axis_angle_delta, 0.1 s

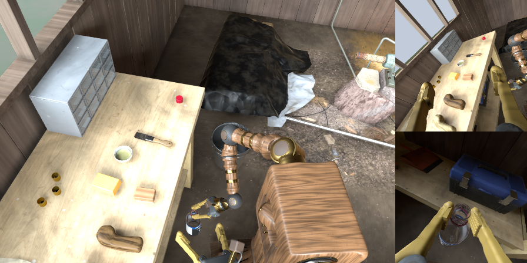R 376 -224 548, 85 0 -53, 0 -100 0, 28. L 388 119 1192, 36 -89 -27, -91 -27 -31, 100. Camera 429 425 2019, -5 -61 -79, -100 5 2

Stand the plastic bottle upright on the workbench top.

right position: 0.0 0.0 3.0; rotation: -0.93 -0.33 -0.16 0.1; gripper: 2.6
left position: -0.1 0.0 3.1; rotation: 0.45 -0.83 0.33 0.1
